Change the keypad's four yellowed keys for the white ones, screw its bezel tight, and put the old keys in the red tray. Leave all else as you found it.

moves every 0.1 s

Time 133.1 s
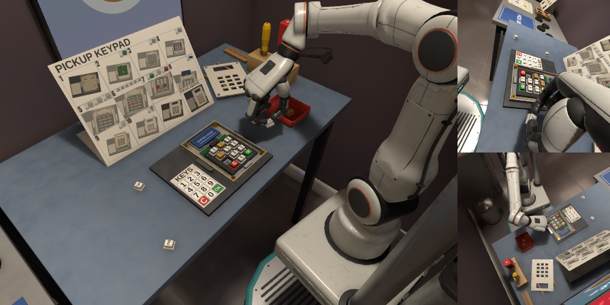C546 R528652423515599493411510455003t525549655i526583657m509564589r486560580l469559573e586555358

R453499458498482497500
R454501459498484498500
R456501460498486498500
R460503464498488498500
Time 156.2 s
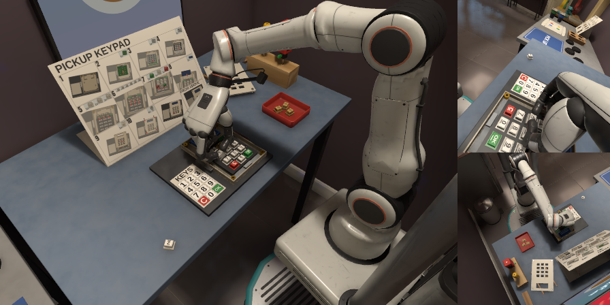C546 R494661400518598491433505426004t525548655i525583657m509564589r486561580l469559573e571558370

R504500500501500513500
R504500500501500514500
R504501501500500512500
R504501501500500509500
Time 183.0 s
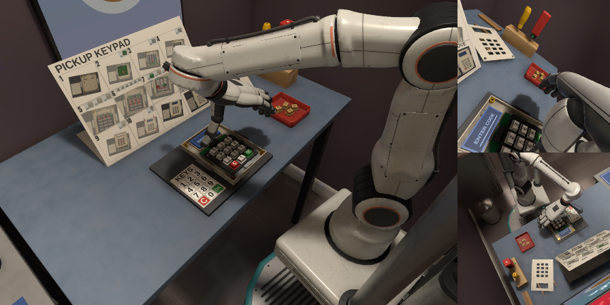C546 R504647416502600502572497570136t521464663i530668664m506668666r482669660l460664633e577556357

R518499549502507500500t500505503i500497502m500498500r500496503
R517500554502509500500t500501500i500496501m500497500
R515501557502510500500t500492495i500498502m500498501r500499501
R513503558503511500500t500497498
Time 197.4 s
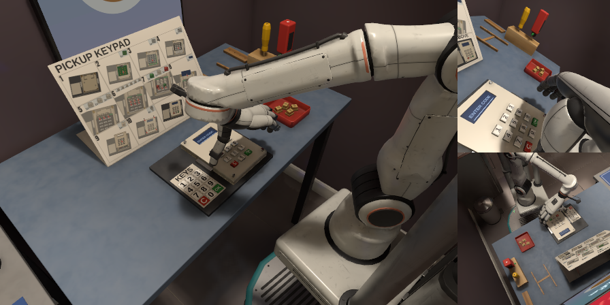C546 R507651403496600509565496576136t521470666i530663668m506663669r482664664l460659637e588555354

Rt503508506i503491507m502493505r500441500l502470514
Rt502513508i503490507m503489507r502402466l506422507
Rt502514507i502488506m503488507r503414439l510402467
Rt498507503i501493503r502456435l507433437
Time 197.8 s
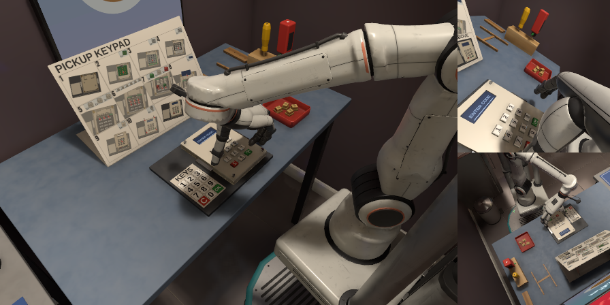C546 R507651403496600509565496576136t523482674i533652676m509653676r484566633l466579642e588555354

Rr502490463l504475447
Rr501499486l500498474
Rr501501496l501500493
R503497504t500506502i500495501m500494500r500501498l501501496
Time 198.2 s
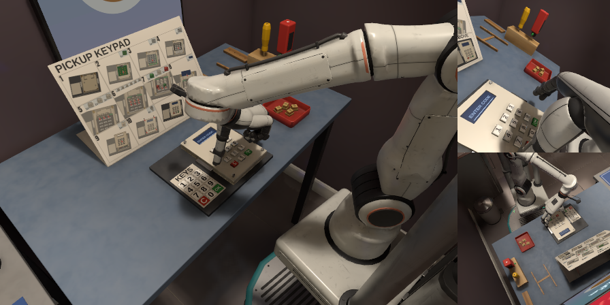C546 R507651403496600509565495576136t522484675i534649677m509649678r486557595l469555587e588555354

R507493510501500501500t500511502i500489501m500489500l501501498
R513489518502500501500t500511502i500488501m500489500r500500499
R520487527504499501500t499511500i500489500m500488500
R526486536506499502500t499509500i500489500m500488500
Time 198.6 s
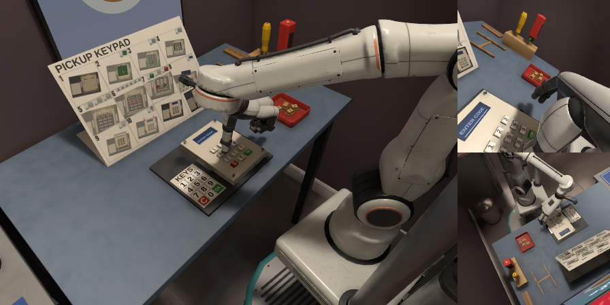C546 R512647411495599512565494576118t522497677i533635678m509636678r486557594l470556585e594555353

R532485543508500503500t500509500i500490500m500488500
R535485548510500504500t500510500i500489500m500488500
R536485551512499504500t500509500i500489500m500488500
R537486551513499504500t500508500i500489500m500489500
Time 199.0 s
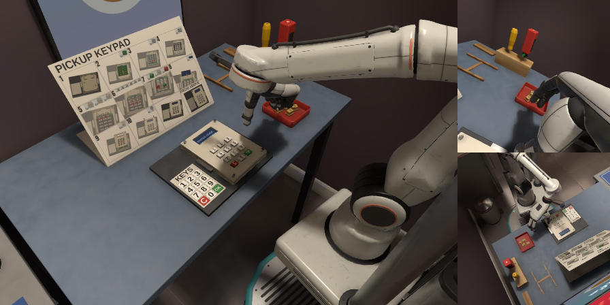C546 R525641432489597523564489576090t521509677i533621678m509620678r486557594l470556585e605557346

R537487550513500505500t500508500i500496500m500495500
R537489551514500505500t500508500i500496500m500497500
R536489551514500504500t500500499m500497500l500500499
R536489551514500504500t501512499i500490499m500491498r500500497l500500497
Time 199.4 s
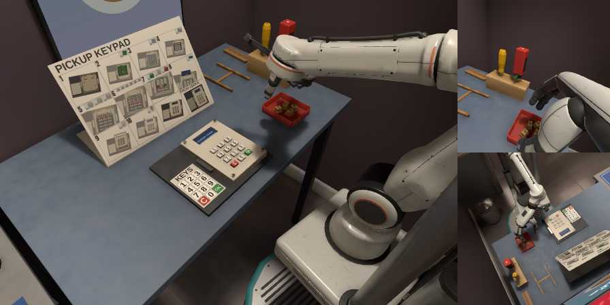C546 R540636455481590538564482575075t521517677i533614678m509614678r486557594l470556585e608560335

R536490552514501504500t500502500i500499500m500499500r499500500l500500499
R535491552514501504500t500511499i500496499m500497499r500500499
R533492552512501503500t499497500i500504500m500505501r500500502l500500502
R530493549510501503500
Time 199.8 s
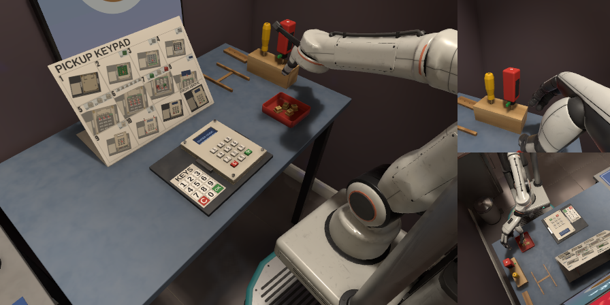C546 R554632479475582552564474572064t521525676i533609678m509610677r486557593l469556584e599559332

R525494544509501502500
R517497535507501501500t500498500m500501500l501500500
R507500525
R501502515503501500500
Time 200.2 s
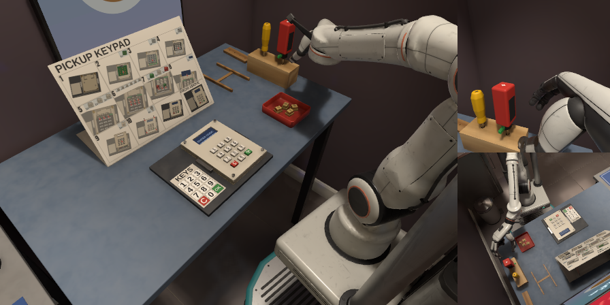C546 R561630495472577558565471570072t521520676i533612678m509613678r486557594l470556585e592556341

R499501507
hold
R500499499501501500500
hold
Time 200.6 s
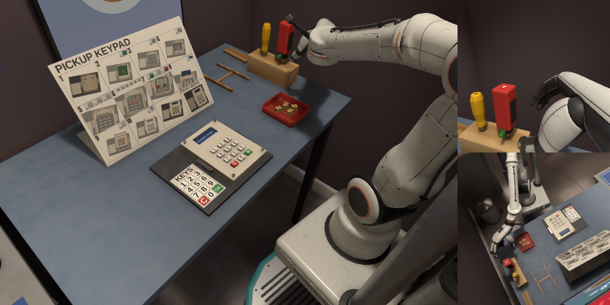C546 R561631496473576559565469569072t521520676i533612678m509613678r486557594l470556585e591556343

hold
hold
hold
R499500500
hold
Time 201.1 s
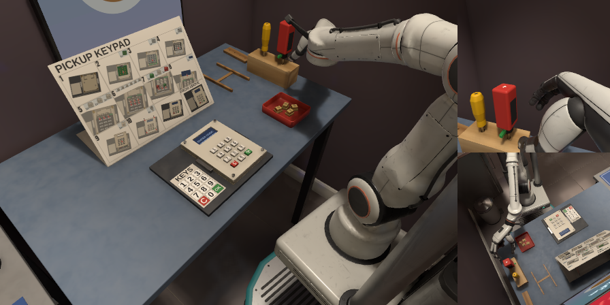C546 R561631496473576560565469569072t521520676i533612678m509613678r486557594l470556585e591556343

hold
hold
R492502505500502500500
R485506511500503500500t500503500i500498500m500497500
R482509515i500499500m500499500
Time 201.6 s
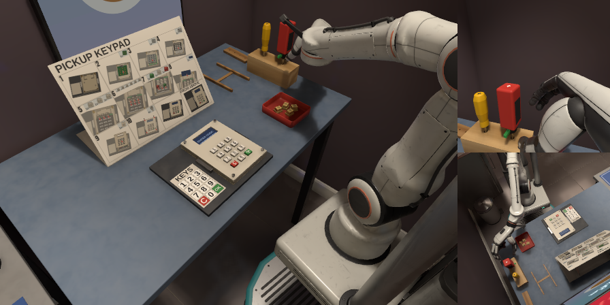C546 R557632499474576560567469568071t521520676i533612678m509613678r486557594l470556585e590556347

R485509515t501507500i500497500m500497500r500500497l500500498
R486510515t500501500i501500500m500499500r500500499l500499500
R487509514t500503500i500498500m500497500r500500499l500500499
R489507511t500501500i500498500r500500502l500500501
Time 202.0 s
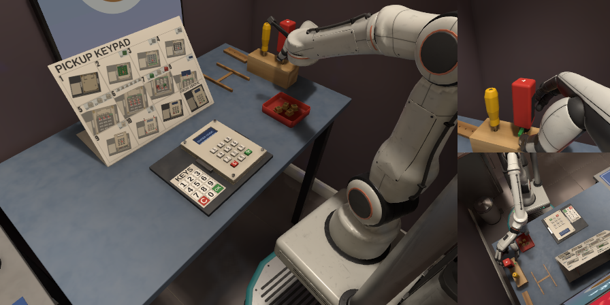C546 R551636505475576560567469567065t521524677i534611678m509610678r486557593l470555584e586555358

R492505507t500501500i500499500m500499500r500500501
R496502503t500504500i500498500m500498500r500500499l501500499
Rt500499500i500500501m500499500r500500501l501500500
Rt500503500i500498500m500498500r500500499
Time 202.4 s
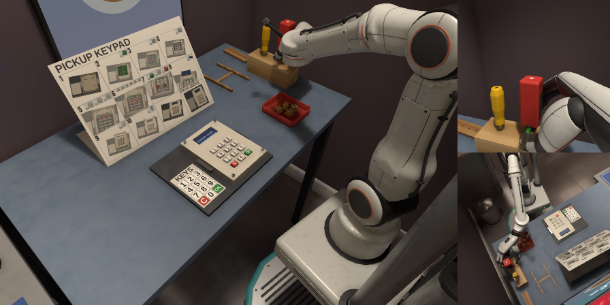C546 R549638507474576560567469567060t522527677i534608678m509608678r486557593l470555584e585556361

Rt500506499i500496499m500496499r500501496l500501497
Rt500509499i500495499m500495499r500500496l501501496
Rt500509499i500496500m500496499r500500496
Rt500508499i499495500m500497500r500500496l501501497
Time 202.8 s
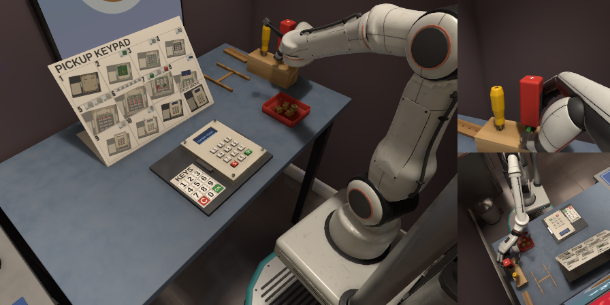C546 R549638507474576560567469567053t521530676i534606678m509603677r486557589l470556581e585556360

Rt501508499m500497500r500500496l501501497
Rt501508499i499494499m500497500r500501496l500501497
R500500500t500506499i500495499m500497499r500501496l500501497
Rt500505500i500496500m500497500r500501496l500501497
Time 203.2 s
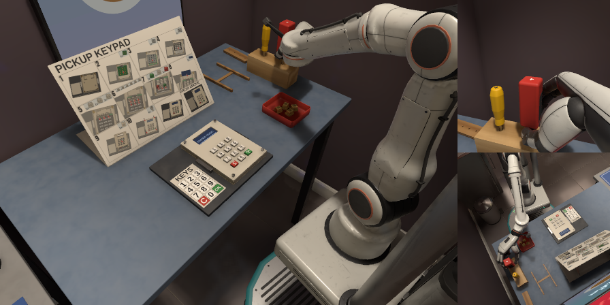C546 R549638507474576560567469567042t522537675i533601677m509600677r486558585l470558577e585556361

Ri500496500r499501496l500501497
Rt500505499m500498500l500501497
Rt500506499i500494499m500497500r499502498
Rm500496500
Rt500506499r500502499
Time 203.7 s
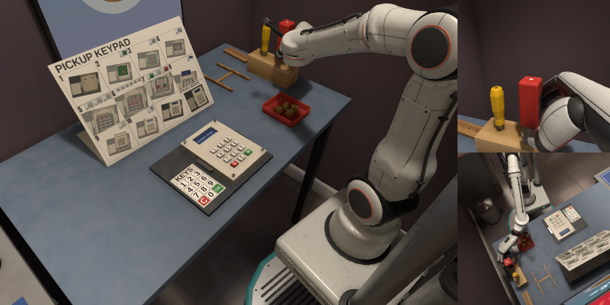C546 R549638507474576560567469567040t522538676i534600678m509597677r486560580l469559573e585556361

Rt500507499i499494499m500497499r500502499
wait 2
Rt500504500i500497500m500498500
Rt500500499i501500500m500500501r500499500
Rt500499500i500501500m500501500
Rt500498500i500502500m500502500
Rt500498500i500502500m500502500
Rt500497500i500503500m500503500
Rt500490500i500507500m500509500r500499505l501498504
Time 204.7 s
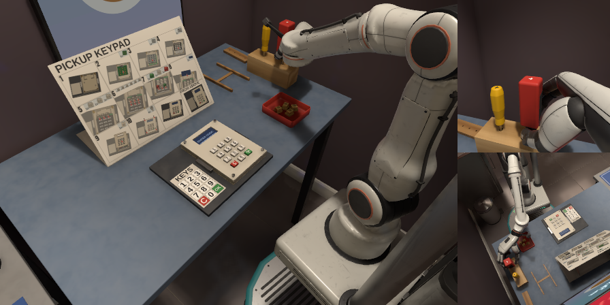C546 R548638507474576560567469567046t522535676i534604678m509600678r486560580l469559572e585556361

Ri500505500l500498504
Ri500502500r500496506l501496505
Rt499497500r500498508l501498506
Rl501500505
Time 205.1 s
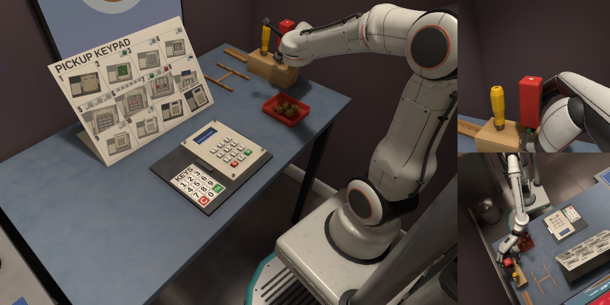C546 R549638507474576560567469567061t522526676i534608678m509608678r486556587l470555579e585556361

Rr500501505l500501504
R500496500498501499500r500500503l500500503
R500492502494501498500r500500502
R499488503491502497500l501500502
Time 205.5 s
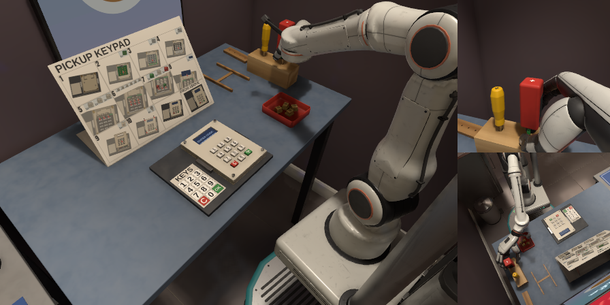C546 R548637508476578558567471568061t521525676i534608678m509608678r486557593l469555584e585556361

R499485504489502496500
R497483505486502495500
R497483505485502495500
R497484505484501495500
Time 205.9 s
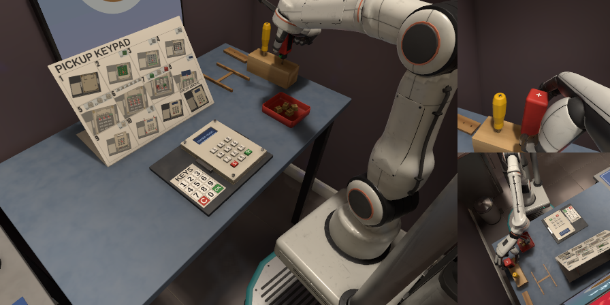C546 R548631509484589542568479570061t521525676i534608678m509608678r486557593l470556585e583556365

R497485505484501494500
R497488505484502494500
R498492504484502494500
R499496504484501495500
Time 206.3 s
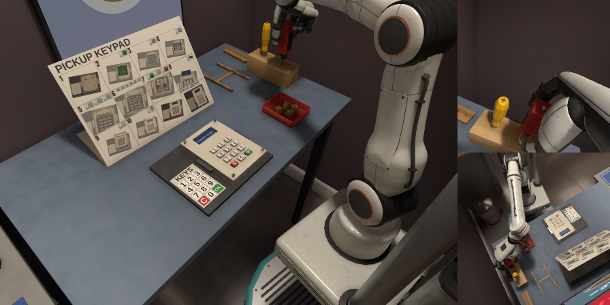C546 R547626510493598520569491571061t521525676i534608678m509608678r486557594l470556585e577559377

R500499503486501495500
R500501502488501495500
R500502501491501496500
R501502500495501498500
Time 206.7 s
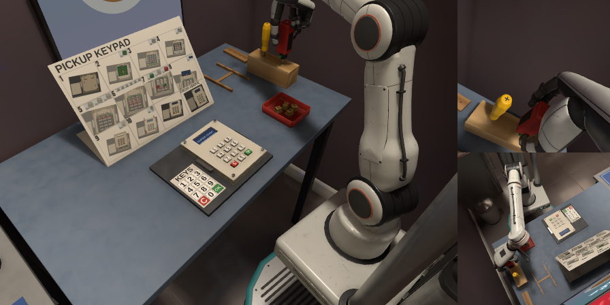C546 R547627510500600502571499571061t521525676i534608678m509608678r486557593l470556585e572563388

hold
hold
Rt500502500i500497500m500497500
Rt500508500i500491500m500492500
